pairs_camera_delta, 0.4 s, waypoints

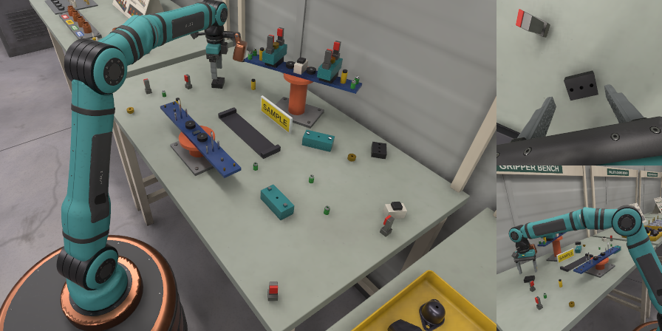R -123 -374 1483, 0 75 67, 16 -66 74, 78. Base. Camera 787, 0 -74 -67

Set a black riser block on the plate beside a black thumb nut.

position x=+3 y=+34 z=+35 rotation rx=+0.4 ry=-0.9 rz=-0.9 | base forward=+0 left=+0 turn_left=+0.0
